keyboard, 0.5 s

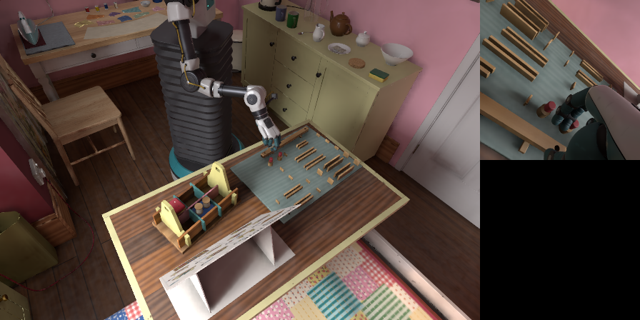R 155 895 908, 0 100 0, 64 0 -77, 31, tips 14 24 125, 23 69 125, 6 70 126, -10 40 66, -21 39 60. Base. Camera 966, 2 74 67, 100 -3 0

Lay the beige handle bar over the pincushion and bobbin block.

> d1 f30
